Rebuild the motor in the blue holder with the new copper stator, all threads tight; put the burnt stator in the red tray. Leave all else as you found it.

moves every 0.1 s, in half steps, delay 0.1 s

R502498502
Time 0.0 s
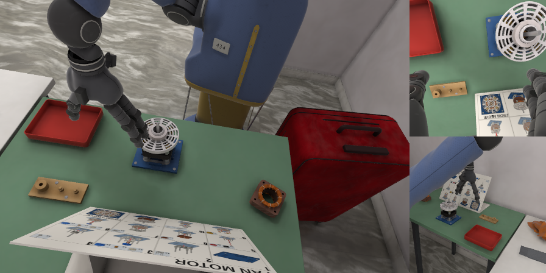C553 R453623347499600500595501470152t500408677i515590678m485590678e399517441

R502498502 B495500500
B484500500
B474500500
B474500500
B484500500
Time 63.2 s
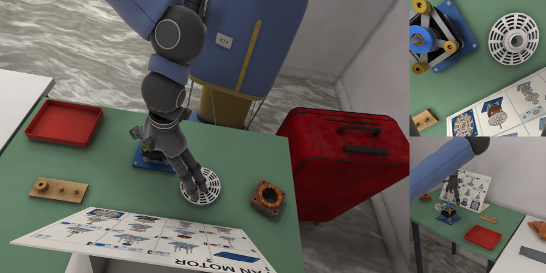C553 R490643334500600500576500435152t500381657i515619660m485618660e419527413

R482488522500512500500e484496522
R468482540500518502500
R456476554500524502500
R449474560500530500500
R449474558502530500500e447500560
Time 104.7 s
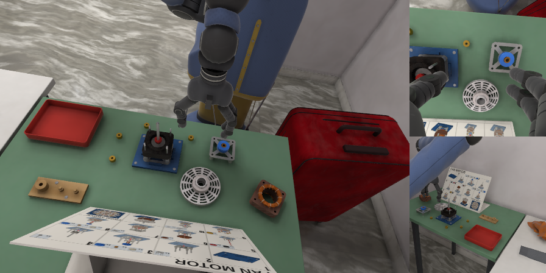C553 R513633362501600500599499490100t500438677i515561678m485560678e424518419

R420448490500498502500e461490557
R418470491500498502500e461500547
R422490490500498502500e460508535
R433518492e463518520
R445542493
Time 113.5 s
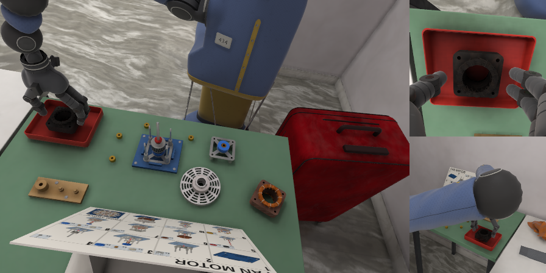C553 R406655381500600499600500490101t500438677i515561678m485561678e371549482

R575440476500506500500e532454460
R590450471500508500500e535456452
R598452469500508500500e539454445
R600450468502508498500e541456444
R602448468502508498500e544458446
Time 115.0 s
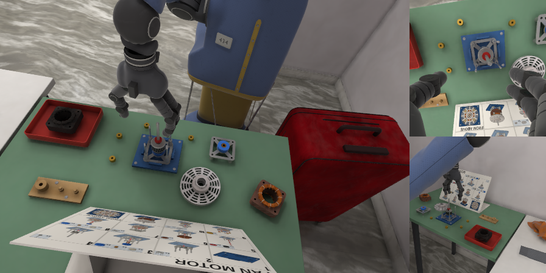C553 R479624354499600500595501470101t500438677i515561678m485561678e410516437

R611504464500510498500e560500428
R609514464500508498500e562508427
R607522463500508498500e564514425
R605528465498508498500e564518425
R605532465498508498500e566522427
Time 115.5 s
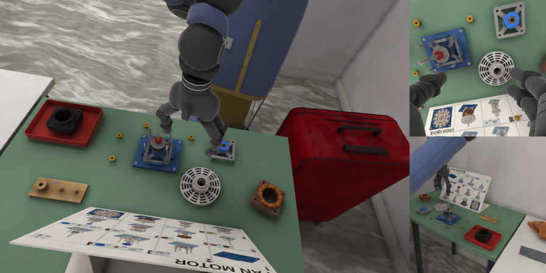C553 R507627344499600501592501462101t500438677i515561678m485561678e429515418

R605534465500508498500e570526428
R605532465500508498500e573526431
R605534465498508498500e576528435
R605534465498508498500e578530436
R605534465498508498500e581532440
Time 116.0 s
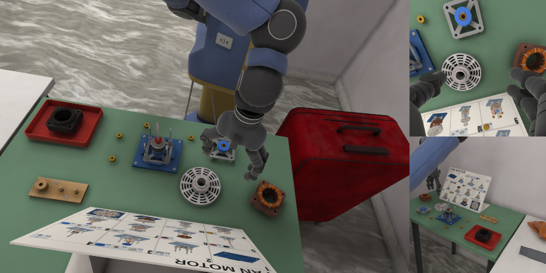C553 R534636334499600501589501455101t500438677i515561678m485561678e450520399

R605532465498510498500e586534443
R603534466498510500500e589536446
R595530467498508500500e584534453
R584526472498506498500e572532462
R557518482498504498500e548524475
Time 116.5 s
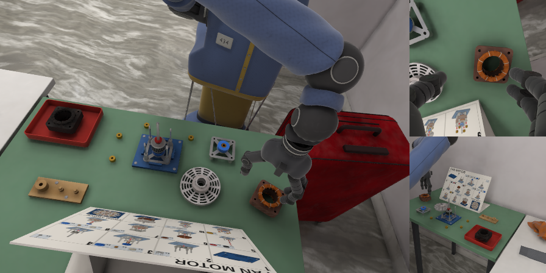C553 R560645324499600501585501448101t500438677i515561678m485561678e474528385

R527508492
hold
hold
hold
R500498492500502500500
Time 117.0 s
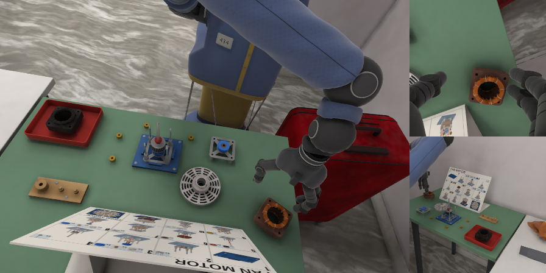C553 R568648322500600500584500446101t500438677i515561678m485561678e480530382

R502498479500504500500
R502498461500508500500
R501498447500510500500
R499498449500510500500
R500498461500508500500
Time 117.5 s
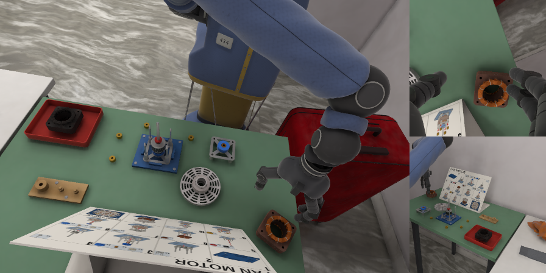C553 R568647314500600500582500442101t500438677i515561678m485561678e483533380

R502498481e512504497
R501496494498502500500
R500496502
R500498502
hold
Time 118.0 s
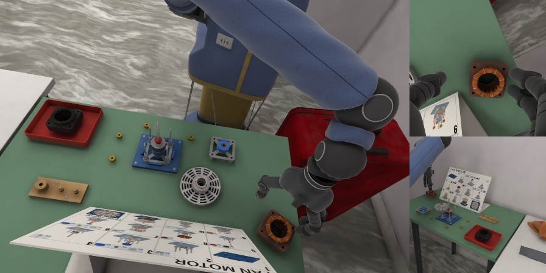C553 R567647309500600500579500439101t500438677i515561678m485561678e486533379

hold
R503498487
R506498470
R507500458
R507500458
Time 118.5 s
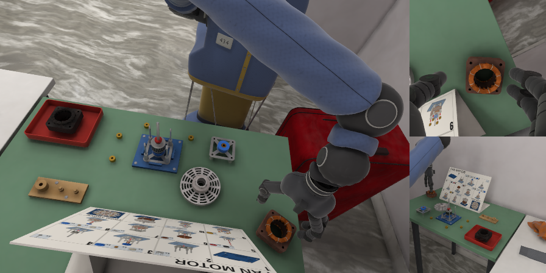C553 R568647304500600500579500439101t500438677i515561678m485561678e488534379

R504498472
hold
hold
hold
R502502502
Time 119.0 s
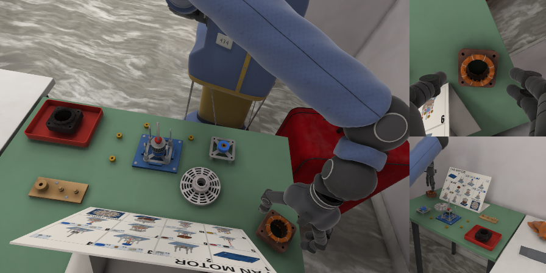C553 R568647299500600500579500439101t500438677i515561678m485561678e492536377

R502510502500498498500
R501516504
R499518504
R501522504
R503528503e504516491
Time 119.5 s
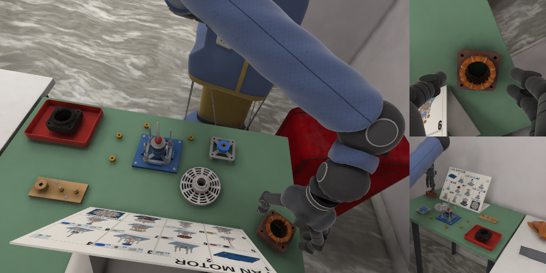C553 R568651300501600500580500440101t500438677i515561678m485561678e490538376

R502536502
R500538502
R500532502
R502522502
R502512502
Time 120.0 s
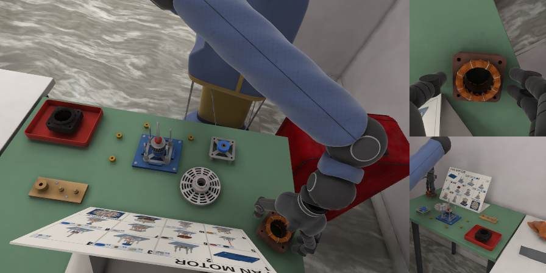C553 R568660300501600500580500440101t500438677i515561678m485561678e490543374

hold
hold
hold
Rt500507500i500495500m500495500
hold
Rt500505500i500495500m500495500
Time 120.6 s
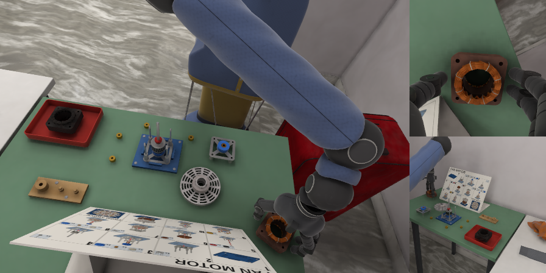C553 R568662300501600500580500440095t500441677i515559678m485559678e490544373

Ri500495500m500495500
Ri500495500m500495500
Rt500501500i500495500m500495500
Rt500503500i500495500m500495500
Rt500504500i500495500m500495500
Rt500505500i500501500m500500499
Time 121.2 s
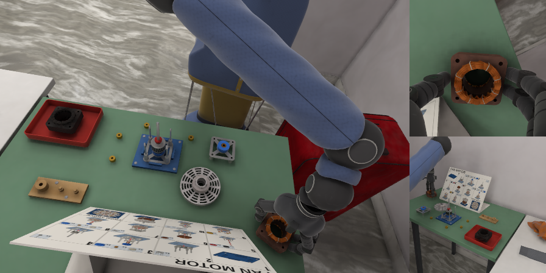C553 R568662300501600500580500440084t500445677i515551678m485551678e490544373

Rt500505500i500501500m500501500
Ri500496500m500496500
Rt500512499i500488499m500488500
Rt500520497i500481498m500481498
Rt500522497i500481498m500481498
R499486504t500523496i500480497m500480497
R495464505
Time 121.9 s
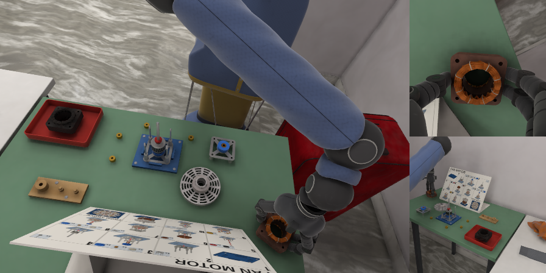C553 R568662300501600500580500440078t500449677i515550678m485549678e490544373

R483444514498496500500
R465434526498492500500e467454528
R443430541500490500500e446450534
R427434550500488500500e427450540
R414442557500484500500e415454545
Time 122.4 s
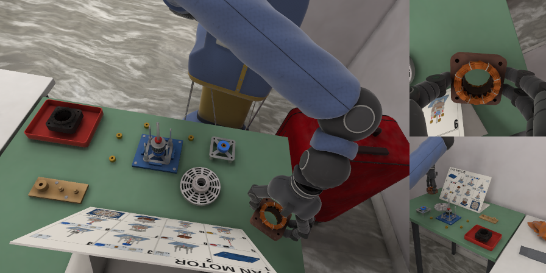C553 R560648306501600499583499444078t500449677i515549678m485549678e482535379

R411450560502482502500e414458549
R411452562502482502500e417460552
R413454562502484502500e418462556
R413454562500484500500e419464560
R413454560500482500500e422466564
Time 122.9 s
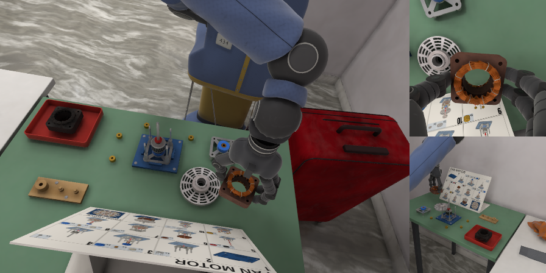C553 R536638322501600499591499458078t500449677i515549678m485549678e458523393

R413452560502482502500e424468565
R413452562502482502500e429470568
R413454562502484502500e430472572
R411454560500484502500e430476576
R413454560500482502500e433478580
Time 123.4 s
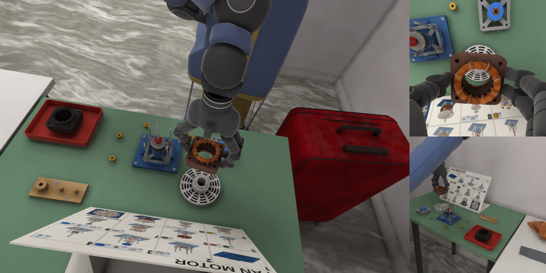C553 R513627338501600499596499472078t500449677i515549678m485549678e437515412

R413454562502482502500e436480581
R411460562502484502500e438486581
R409470560500484502500e436492581
R418482556500484502500e442500574
R434488547502488502500e457502556
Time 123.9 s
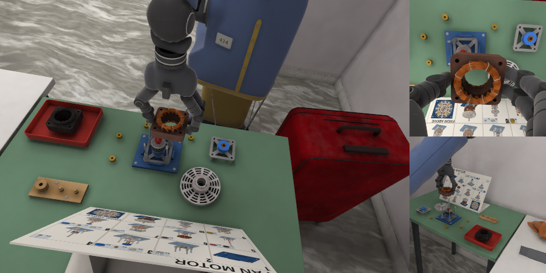C553 R489619354501600499599499488078t500449677i515549678m485549678e418511435

R461492529502492502500e475502534
R484492512e490500512
hold
hold
hold
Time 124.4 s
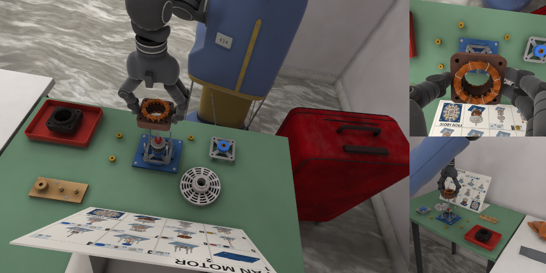C553 R482619359501600500600499493078t500449677i515549678m485549678e412511443

R507512503500500502500
R509534502502502502500
R508558500e493526467
R504568499e489530470
R503564503e488532472
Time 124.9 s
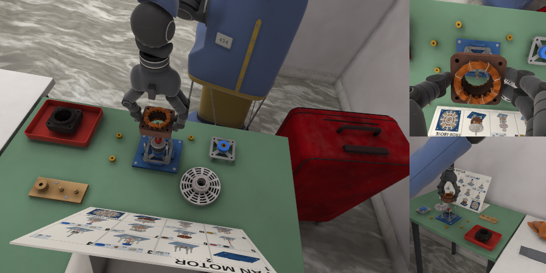C553 R482629359500600501600500492078t500449677i515549678m485549678e411514439

R503548503e487528478
R503524503e491518488
Re495508495
R504492501
hold
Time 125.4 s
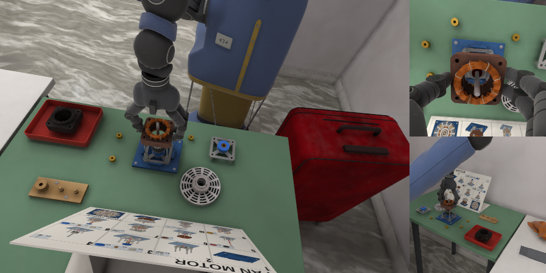C553 R483639359500600501600500492078t500449677i515549678m485549678e409519434

hold
hold
R500498500
R500504500
R500508502
R502508502
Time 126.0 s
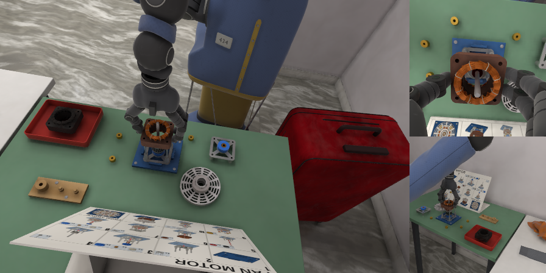C553 R482640359500600501600500492078t500449677i515549678m485549678e409520433

hold
hold
hold
hold
hold
R502508502
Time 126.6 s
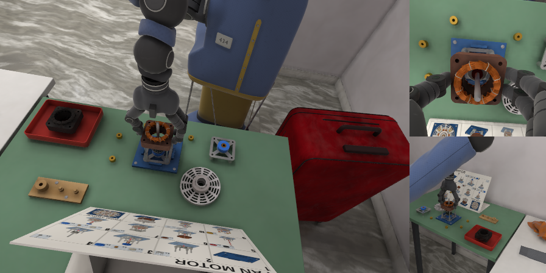C553 R482642359500600501600500492078t500449677i515549678m485549678e409521432

R502522502e496514489
R502534502498498500500e495520485
R503534503e493520485
R503530503e493520485
R504522501e495518487
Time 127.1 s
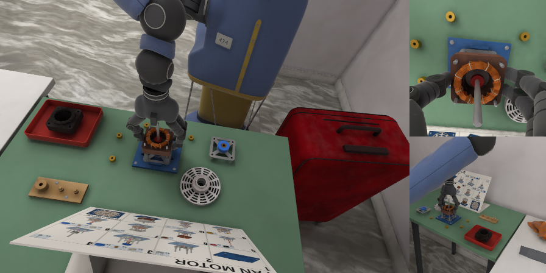C553 R482651359500600501600500493078t500449677i515549678m485549678e408524429

R504518501e496516489
R502512502e496512493
Re495508497
hold
hold
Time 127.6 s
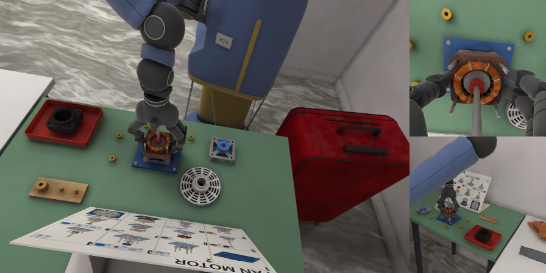C553 R483655359500600500600500493078t500448677i515549678m485549678e407527427

R502502502t500512498i500491499m500491499
R502498502t500499500i500499500m500499500
Rt500499500i500502500m500502500
R500494502t500498500i500503500m500503500
R500474502t500497500i500504500m500504500
R502450502t500492500i500508500m500508500e503478524
R507420503i500509500m500509500e508462537
R511400504i500506500e511456543
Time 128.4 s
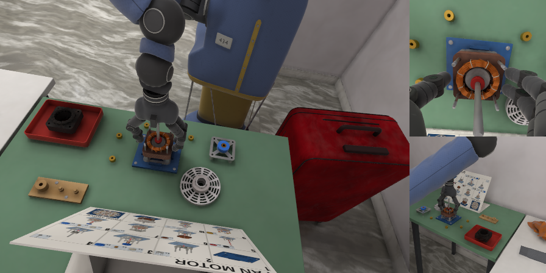C553 R482650359500600500600500493089t500443677i515554678m485554678e407525429

R519398502m500503500e516456537
R529410504500502500500e522460526
R546432506e530468508
R563452507e535474491
R578480510502502500500e541484473
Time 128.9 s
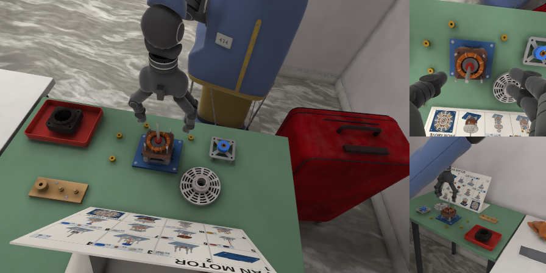C553 R489627360500600499600499492100t500438677i515560678m485560678e413513438

R588504512
R590532511500502500500
R586550510500502500500
R583564513e538524430
R583570513500502498500e540526430
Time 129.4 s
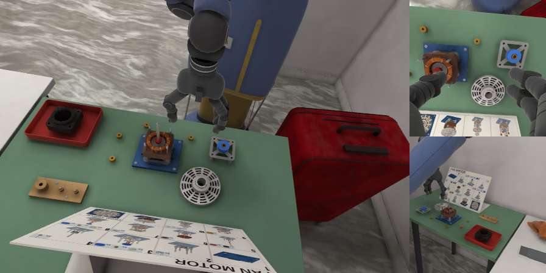C553 R510631362499600500600501490100t500438677i515560678m485560678e425512425

R585572513e544530429
R582570511500502498500e546534429
R568560510500502498500e540532438
R553544507500502498500e529526453
R530524506
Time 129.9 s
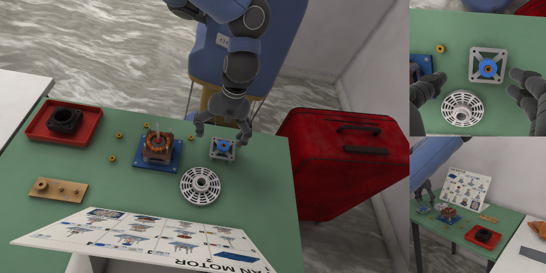C553 R530649364499600500599501489100t500438677i515560678m485560678e439518407

hold
hold
hold
R504502501
R504506501
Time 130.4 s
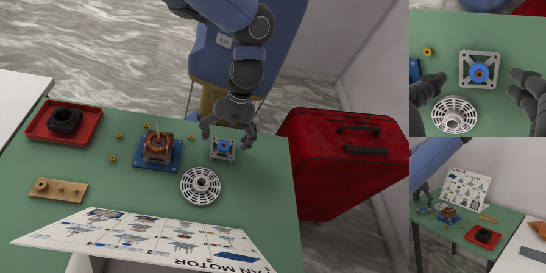C553 R534652365500600500599500488100t500438677i515560678m485560678e441520404

R504516501
R502526502
R502538502
R502542500
R502536502e500522482
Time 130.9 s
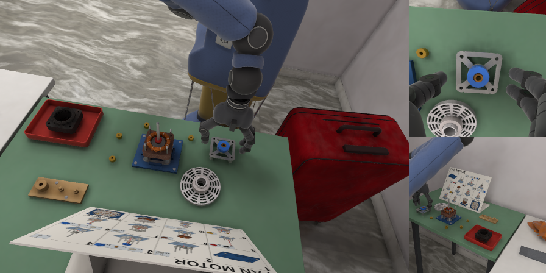C553 R534658365500600500599500488100t500438677i515560678m485560678e442524400

R502524502e502514489
R503512503e499508494
hold
hold
hold
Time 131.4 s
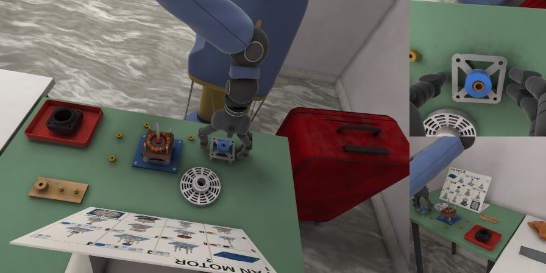C553 R534664365500600500599500488100t500438677i515560678m485560678e442527397

Rt500506500i500495500m500495500
hold
Ri500495500m500495500
Ri500495500m500495500
Ri500495500m500495500
Rt500502500i500495500m500495500
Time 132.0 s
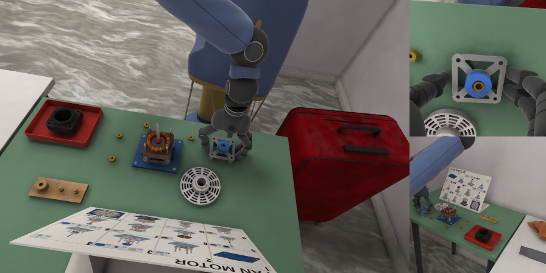C553 R534664365500600500599500488088t500444677i515554678m485554678e442527397

Rt500505500i500495500m500495500
Ri500495500m500495500
Rt500500501i500499500m500499500
Rt500505500i500496500m500496500
Rt500512499i500492499m500492499
Rt500517498i500488499m500488499
R500486500
R496464501t500517498i500487499m500487499
